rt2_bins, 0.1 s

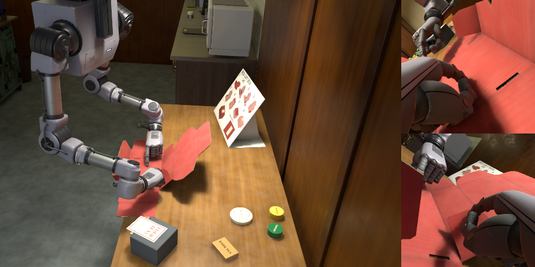R 351 -93 809, 9 50 -86, 16 85 50, 0, tips 33 78 94, 26 110 121, 5 40 64, -11 38 58, -27 36 54. L 235 116 774, 13 -23 -97, -31 91 -26, 0, tips 33 -78 95, 26 -110 121, 5 -40 64, -11 -37 58, -27 -36 55. Base. Camera 885 -1247 1763, -26 84 -49, 95 32 5

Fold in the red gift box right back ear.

0 126 117 128 127 128 141 255 128 128 128 128 128 128 128 128 128 128 128 128 128 128 128 128 128 128 128 128 128 255 128 128 128 128 128 128 128 128 128 128 128 128 128 128 128 128 128 128
